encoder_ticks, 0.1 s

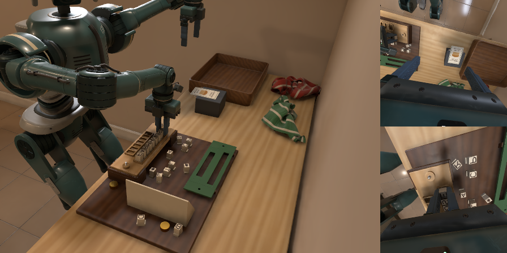R joints 98 14 -105 104 -85 75 -1, 377 6 89, 0 0 -100, 100 0 0, 17. L joints 122 62 -87 112 -63 112 -124, 356 278 335, 0 0 -100, 0 100 0, 110. Torso joints 360. Base. Camera 781 -811 715, -29 78 -55, 92 38 6
3164,2204,848,3236,1077,2902,2039,17,3436,2758,1054,3327,1331,3323,634,110,360,0,0,2048

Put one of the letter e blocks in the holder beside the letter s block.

3165,2204,849,3237,1079,2902,2039,27,3436,2758,1054,3327,1331,3323,633,110,360,0,0,2048
